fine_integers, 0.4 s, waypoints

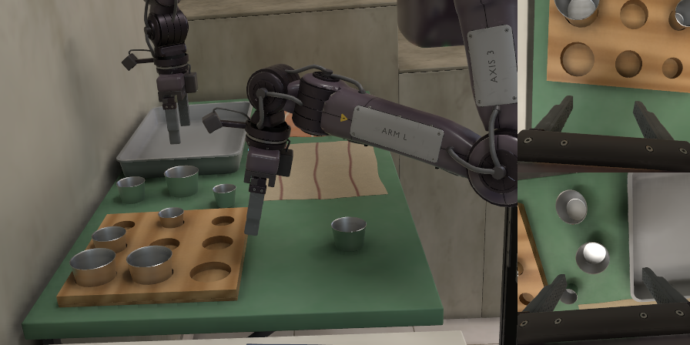R 560 -239 132, 0 0 -100, 0 -100 0, 110. L 385 108 91, 23 0 -97, 1 -100 0, 88. Base. Camera 272 1133 556, 9 -93 -36, -99 -7 -8
55971,-23926,13207,-31401,59,41,11000,38516,10815,9055,-31196,-151,-3608,8765,0,0,0

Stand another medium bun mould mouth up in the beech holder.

55978,-23888,13217,-31408,59,20,11000,24244,5969,7668,-31205,-146,-3573,8407,-12,3,-2
